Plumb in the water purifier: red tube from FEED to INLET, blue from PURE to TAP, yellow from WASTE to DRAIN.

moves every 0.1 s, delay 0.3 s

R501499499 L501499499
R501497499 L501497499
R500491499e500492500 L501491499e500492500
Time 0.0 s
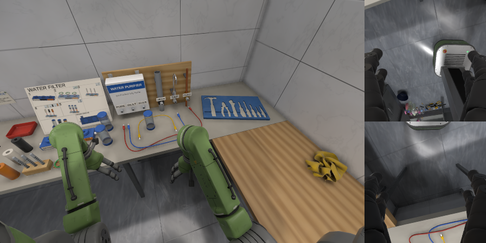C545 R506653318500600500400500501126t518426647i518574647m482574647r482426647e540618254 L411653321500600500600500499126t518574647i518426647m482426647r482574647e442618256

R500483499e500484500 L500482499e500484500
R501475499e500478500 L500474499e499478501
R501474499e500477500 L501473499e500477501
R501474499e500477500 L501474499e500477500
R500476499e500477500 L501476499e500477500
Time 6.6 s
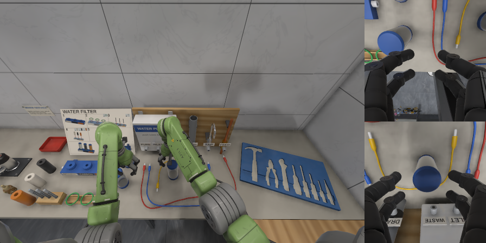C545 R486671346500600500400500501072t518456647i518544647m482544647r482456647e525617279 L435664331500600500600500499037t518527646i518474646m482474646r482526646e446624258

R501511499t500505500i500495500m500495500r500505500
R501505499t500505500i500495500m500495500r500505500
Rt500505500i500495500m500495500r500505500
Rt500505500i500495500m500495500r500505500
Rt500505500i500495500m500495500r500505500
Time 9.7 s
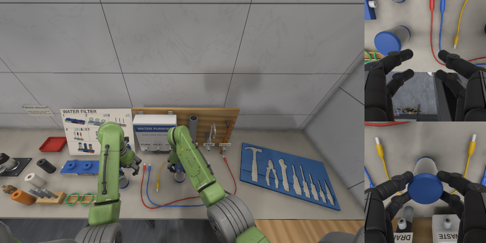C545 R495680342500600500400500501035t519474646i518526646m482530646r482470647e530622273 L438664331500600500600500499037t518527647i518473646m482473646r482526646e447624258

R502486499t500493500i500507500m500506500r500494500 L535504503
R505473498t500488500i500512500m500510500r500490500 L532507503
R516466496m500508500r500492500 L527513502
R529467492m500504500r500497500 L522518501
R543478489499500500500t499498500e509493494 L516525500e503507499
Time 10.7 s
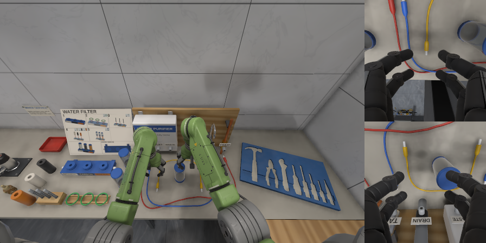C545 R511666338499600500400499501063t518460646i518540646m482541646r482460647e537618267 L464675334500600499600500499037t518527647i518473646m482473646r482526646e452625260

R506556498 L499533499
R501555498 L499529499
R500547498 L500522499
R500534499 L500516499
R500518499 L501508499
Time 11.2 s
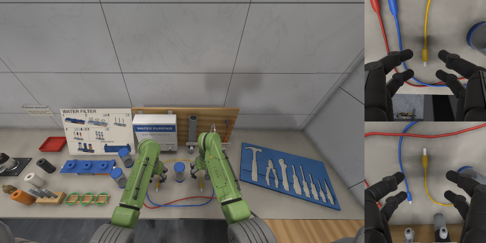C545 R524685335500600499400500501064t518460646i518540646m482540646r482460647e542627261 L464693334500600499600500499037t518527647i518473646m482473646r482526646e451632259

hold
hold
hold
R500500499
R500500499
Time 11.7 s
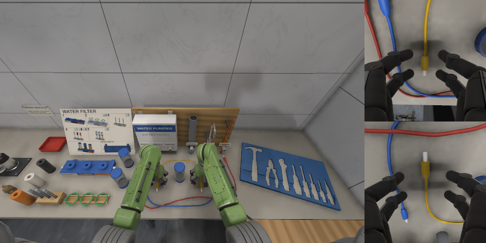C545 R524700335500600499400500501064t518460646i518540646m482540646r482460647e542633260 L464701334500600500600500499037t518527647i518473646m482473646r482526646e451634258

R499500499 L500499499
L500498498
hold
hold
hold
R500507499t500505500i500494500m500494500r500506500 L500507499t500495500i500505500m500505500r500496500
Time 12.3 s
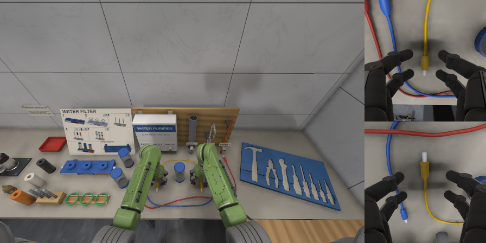C545 R524700335500600500400500501064t518460646i518540646m482540646r482460647e542633260 L464700334500600500600500499037t518527647i518473646m482473646r482526646e451634258

R500513498t500511500i500489500m500489500r500511500 L500513499t500487497i500518495m500518495r500482495
R500516498t500512500i500488500m500488500r500512500 L500516499t500499500i500501500m500501500r500498500
R500514499501499500500t500511500i500488500m500488500r500512500 L500514500t500493498i500509497m500509497r500491497
R500511500t500504500i500493499m500493499r500507499 L500511499501500499500t500503501i500494502m500494502r500506502
R500507499t500520493i500470489m500470489r500530488 L500507499t500501501
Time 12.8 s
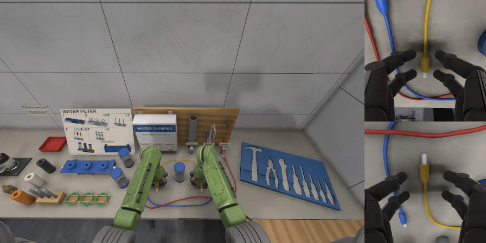C545 R524704335500600499400500501050t518467646i518533646m482534647r482467647e542634260 L464704334500600500600500499021t518519645i518482645m482482645r482518645e451635258

Rt500503500i500498500m500497500r500503500 L500504498r500505502
R501501498t500511497i500485495m500484495r500516495 Li500498501m500498501
Rt500493504i500511505m500511505r500489505
L500501499t500501500i500499501m500498501
Ri500510504
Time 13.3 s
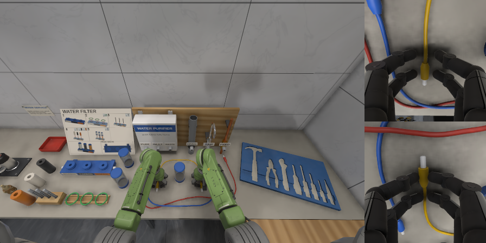C545 R524708335500600500400500500015t518483644i518514643m482513643r482487643e542636260 L464708334501600500600499499026t518521646i518479646m482479646r482521646e451637258

Rt500494502 Li500498501m500498501r500502501
R500502499t500501501i500499501m500499501r500501501 Lt500498500i500501501m500501501r500499501
R500503499t500504500i500496500m500496500r500504500 Lt500496500i500504500m500504500r500496500
R500505499t500505500 Lt500496500m500504500r500495500
Rt500506500i500495500m500495500r500505500 Lt500496500i500505500m500505500r500495500
Rt500505500i500496500m500496500r500504500 Lt500496500i500505500m500504500r500495500
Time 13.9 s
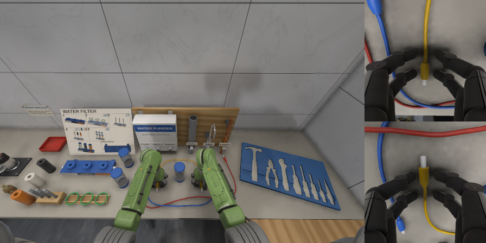C545 R524708335500600500400500500026t518479647i518521646m482520646r482479646e542636261 L464708335501600501600499499027t518522646i518479646m482479646r482521646e451637259

Rt500505500i500496500m500496500r500504500 Lt500496500m500504500r500495500
Rt500505500i500495500m500495500r500505500 Lt500496500i500505500m500505500r500495500
Rt500505500 Lt500496500i500505500r500495500
Rt500503500i500501500m500496500r500504500 Lt500496500i500505500m500499500r500500501
Rt500500499i500501500m500495500r500505500 Lt500496500i500505500m500499500r500501500
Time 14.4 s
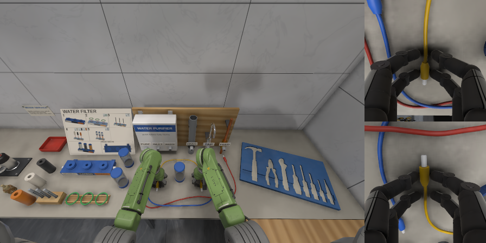C545 R524708336500600500400500500014t518485647i518515646m482514646r482486646e542635261 L464708335501600500600499499013t518515646i518485646m482485646r482515646e451637259

Lt500496500i500505500r500501500
Rm500495500r500505500 Lt500496500i500505500
Rm500495500 Lt500495500i500505500
Rt500499500m500495500 Lt500494500i500506500
Rm500494499r500506499 Lt500496498i500506497m500505498r500494498
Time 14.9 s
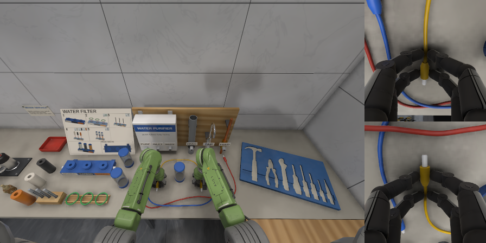C545 R524708336500600500400500500013t518485646i518514646m482509646r482490647e542635261 L464708335501600500600499499003t518510647i518491647m482485647r482514647e451637259

Rm500493499r500507499 Lt500488494i500517492m500515494r500484494
Rm500493499 Lt500482491i500526486m500524490r500475489
Rt500501500i500498500m500496499r500504499 Lt500480489i500528484m500525488r500474487
Rt500508498i500489496m500487494r500514494 Lt500480490
Rt500514495i500480491m500478488r500523488
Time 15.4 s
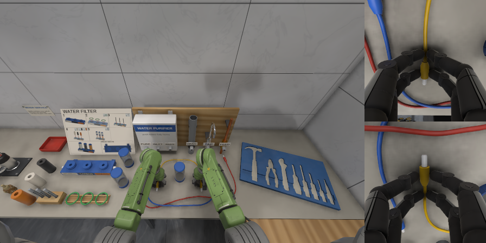C545 R524707336500600501400500500015t518484646i518515647m482508648r482490648e542636261 L464707335501600501600499499002t518509647i518491647m482486646r482513646e451637259

R501504498t500517492i500476488m500472484r500528484 L500500499
R501493498r500528484 L500491500499501500500
R501479499499499500500 L499478500
R502466500500497500500 L498467501500503500500
R504461500500494500500 L496462500500506500500
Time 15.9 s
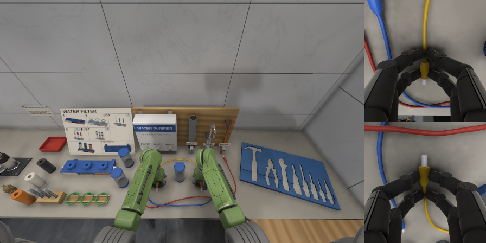C545 R524707336500600501400500500009t518487646i518511645m482507647r482491647e542636261 L464707335501600501600499499001t518509647i518491647m482487646r482511646e451637259

R507458500499491500500 L493458501500510500500
R510455502499488500500 L491455502500513500500e499490506
R512454503499485500500 L489454504500515500500
R514455504500483500500 L487455506499517501500
R517456504500480500500e503483507 L484456506499520501500e500489508
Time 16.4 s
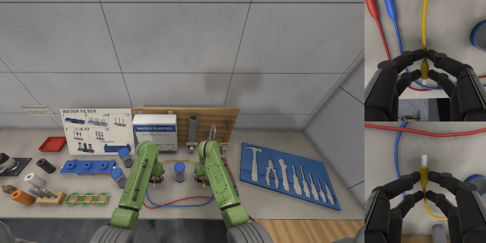C545 R526690336500600500400500491008t518487646i518511645m482507647r482491648e543629260 L462690335501600501599499488001t518509647i518491647m482487646r482511646e451631259

R521455505500476500500e502492505 L480455507500523500500e497482513
R524457505500472499500 L477457507500527500500
R525460505499469499500e504481512 L476460506499531500500e497486509
R523467503499466499500 L477468504499534500500
R520473502500464500500e505490509 L479473504500536500500
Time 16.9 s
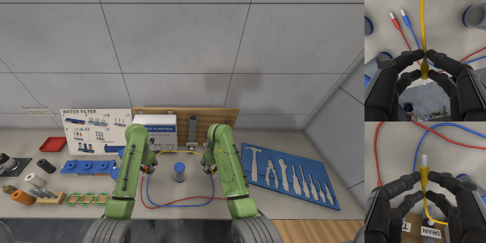C545 R534670337499600501408500461008t518487646i518511645m482507647r482490648e544623262 L455670338500600501591500459001t518509647i518491647m482487646r482511646e450626263

R516482498500462500500e504497504 L483482499500538501500
R513489493500460500500e503502499 L487489494500539501500
R510493488500459500500e502501494 L490492491500540500500
R507495486500459500500 L493495490499540500500
R502498488500459499500e500501492 L497498492500540500500
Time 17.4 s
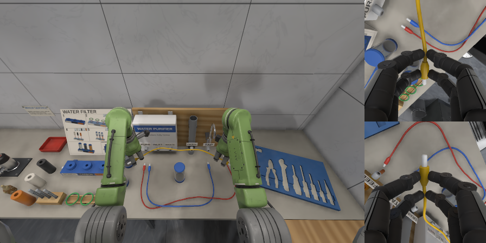C545 R545654339500600500452500412008t518487646i518511645m482507647r482490648e547616265 L444654340500600500545500411001t519508647i518491647m482487646r482511646e447619267

R497501491500460499500e499503494 L502501494500540500500
R490506493500460500500e498506496 L509506497500540500500
R483509495500459500500 L516509498500540500500
R477514495500459500500 L522515498499540500500
R475517496500460500500e497502497 L525517498500540500500e506510498
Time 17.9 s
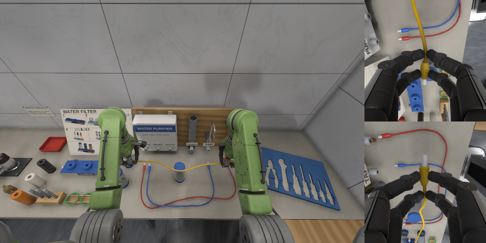C545 R547652334500600500514500401008t518487646i518511645m482507647r482490648e547616262 L441652337501600500483500401001t519509647i518491647m482487646r482511646e446617266

R474523500500461501500 L527522501500539500500
R473527504500463501500e497504501 L528527506500538500500e507513503
R474531510500466501500e497500502 L529532512500535499500e507511509
R475535514500469500500e497496504 L528535517500531499500e508512512
R479538517501474500500 L525537519501526499500
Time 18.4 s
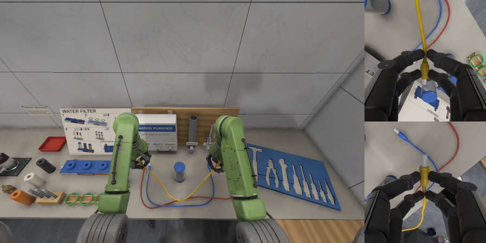C545 R535661333500600500580500440008t518487646i518511645m482507647r482491648e544618260 L454661337500600499419499441001t519509647i518491647m482487646r482511646e450624265

R483538518501479501500 L522538520501522500500
R489539519501484501500 L518539519501517500500
R494541519501487501500 L515541518501513499500
R497542520501490501500 L512542517501510499500
R498541521501492500500 L511541517501508500500
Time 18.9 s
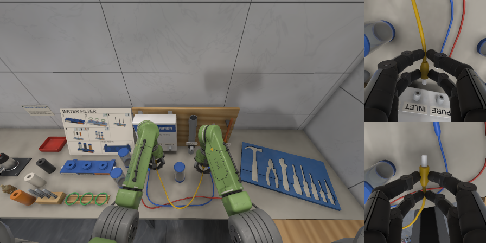C545 R524677340501600499598499480008t518487646i518511645m482506647r482491648e541619265 L465677345500600499402499482001t519509647i518491647m482487646r482511646e453630271

R499538519501495500500 L510538515501506500500
R500533517 L508533513
R501526512 L506526509
R501518508 L504518505
R501509504501500500500 L502509501
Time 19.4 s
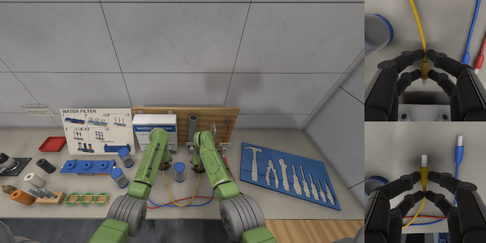C545 R522699350501600499600499498008t518487646i518511645m482506647r482491648e539625276 L472698354499600498400499501001t519509647i518491647m482487646r482511646e456635279

L501502500
Re502521496 L500499499501500500500
hold
Re502521496
Li500528485
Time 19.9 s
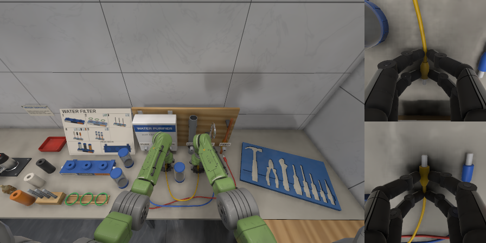C545 R522707354500600499600500499008t518487646i518511645m482506647r482491648e538627281 L474707357500600499400500501001t519509647i518491647m482487646r482511646e457636282

hold
Rt500515493m500475485r500528485 Lm500524489r500476488
Rt500509496i500487494m500485491r500518491 Lt500489494i500517491m500515493r500485493
Rt500496499i500503499m500505497r500498497 Lt500505497i500497497m500499498r500502498
Rt500487501i500515501m500519500r500484499 Lt500517499i500483499m500487500r500514500
Rt500486501i500517501m500522500r500481499 Lt500518500i500480500m500485501r500516501
Ri500515502m500519501r500483501 Lt500515501i500482501m500486502r500515501
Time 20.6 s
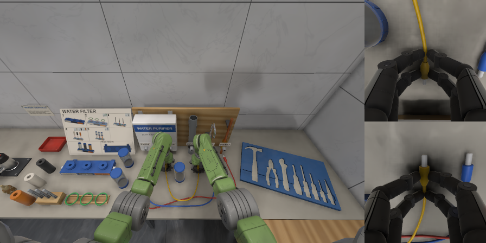C545 R522707354500600500600500499008t518487646i518511645m482506647r482491648e538627281 L474707357500600500400500501001t519509648i518492647m482487646r482512646e457636282

Rt500496500i500507500m500508500r500492500 Lt500505500i500492501m500494501r500507501
Ri500502500 Lr500502500
Lr500499500
Li500501500r500499500
R500497498
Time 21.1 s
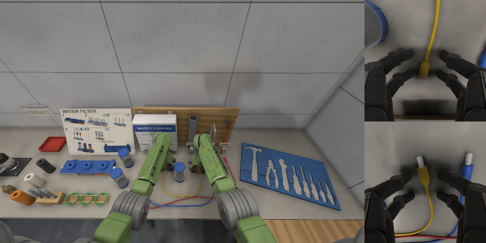C545 R522707354500600500600500499039t518472647i518527646m482528646r482473646e538627281 L474707357500600500400500501039t519528647i518473646m482473647r482528647e457636282

R500486495 L500496499
R500473491 L500493499
R500461482500501500500 L500490499
R500455473500505500500 L499489498
R500454467500519500500 L497488498
R500457466500534500500 L495489498
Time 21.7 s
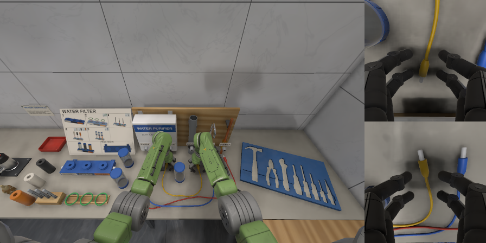C545 R522700352500600500600500499039t518473646i518528646m482527646r482472646e538626278 L474705357500600500400500501038t519527646i518473647m482473647r482527647e457636281

R502462469499542500500 L493490498
R505466476498544500500e504497484 L491491499500499500500
R512471487498545500500r500501500e504499494 L489492498
R520477498499545500500 L487493498
R524485508499545500500 L486495497
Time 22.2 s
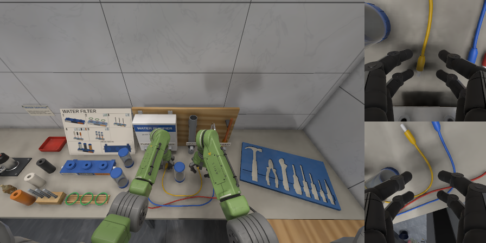C545 R523678337500600501588501453039t518473646i518528646m482527646r482472646e541623263 L472700357500600500400500501038t519527646i518473647m482473647r482527647e457635282

R526492515499545500500 L485496498500499500500
R526497518499545499500 L483497497
R525499519500544499500 L481497496500499500500
R525499520500544499500e505500520 L480498496500499500500
R525499520500544500500 L481499496500499500500
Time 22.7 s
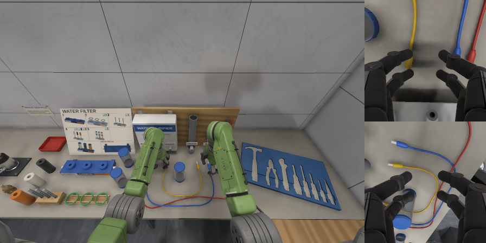C545 R533670339499600500529500404039t518473646i518528646m482527646r482473646e543623263 L465697356500600500400500499038t519527646i518473647m482473647r482527647e454635280

R525499520500544500500 L481499496500499500500
R525500521500545499500 L481499497500499500500
R527499522501545499500 L480500497
R529500523501544499500 L480501496500499501500
R531504525501544500500 L482501496
